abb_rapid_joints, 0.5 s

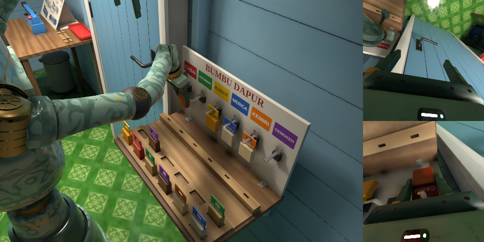R joints 74 -4 -65 46 72 -96 74, 638 -13 125, 33 -1 -94, 0 100 -1, 55. L joints 131 25 -104 79 150 -122 102, 522 164 445, 18 14 -97, -16 98 11, 110. Torso joints 381. Base. Camera 98 -777 780, 44 63 -64, 82 -57 0
T_ROB_R: MoveAbsJ [74.2,-3.7,-64.9,46.3,71.8,-95.6,74.2], vmax, fine, tool0;
T_ROB_R: g_MoveTo 55.3;
T_ROB_L: MoveAbsJ [131.3,24.6,-103.5,79.3,150.4,-122.2,101.9], vmax, fine, tool0;
T_ROB_L: g_MoveTo 110.0;
Set_torso [380.6];
Set_base [0.0,0.0,0.0];

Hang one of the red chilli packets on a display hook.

T_ROB_R: MoveAbsJ [74.1,-3.7,-64.9,46.4,71.7,-95.5,74.2], vmax, fine, tool0;
T_ROB_R: g_MoveTo 66.8;
Set_base [0.2,0.0,0.0];
